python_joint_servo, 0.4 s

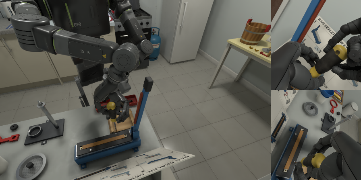R joints 89 3 -101 50 87 -107 161, 544 -85 256, 7 15 -99, -41 -90 -17, 26, tips 15 25 124, 24 65 126, 6 67 125, -10 43 55, -22 42 51. L joints 42 12 -81 84 140 59 -4, 545 -83 202, 64 -74 -20, -76 -65 0, 29, tips 15 -25 125, 24 -69 126, 6 -69 125, -10 -40 66, -22 -39 60. Torso joints 397. Base. Camera 877 -176 659, -63 38 -68, 52 85 -1
right.servo_j([1.557, 0.051, -1.755, 0.880, 1.519, -1.870, 2.807])
right.gripper.move(0.026)
right.move_thumb(0.015, 0.025, 0.124)
right.move_index(0.024, 0.065, 0.126)
right.move_middle(0.006, 0.067, 0.125)
right.move_ring(-0.010, 0.043, 0.055)
right.move_little(-0.022, 0.042, 0.051)
left.servo_j([0.733, 0.216, -1.418, 1.475, 2.440, 1.033, -0.066])
left.gripper.move(0.029)
left.move_thumb(0.015, -0.025, 0.125)
left.move_index(0.024, -0.069, 0.126)
left.move_middle(0.006, -0.069, 0.125)
left.move_ring(-0.010, -0.040, 0.066)
left.move_little(-0.022, -0.039, 0.060)
torso.move(0.397)
base.move(0.000, 0.000, 0.000)

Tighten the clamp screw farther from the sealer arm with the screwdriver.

right.servo_j([1.556, 0.052, -1.753, 0.877, 1.519, -1.870, 2.799])
right.gripper.move(0.011)
right.move_thumb(0.017, 0.046, 0.118)
right.move_index(0.022, 0.055, 0.123)
right.move_middle(0.006, 0.058, 0.122)
right.move_ring(-0.010, 0.043, 0.056)
right.move_little(-0.021, 0.041, 0.051)
left.servo_j([0.733, 0.225, -1.417, 1.491, 2.452, 1.039, -0.081])
left.gripper.move(0.026)
left.move_thumb(0.015, -0.029, 0.125)
left.move_index(0.023, -0.066, 0.126)
left.move_middle(0.006, -0.067, 0.125)
left.move_ring(-0.011, -0.041, 0.066)
left.move_little(-0.021, -0.039, 0.060)
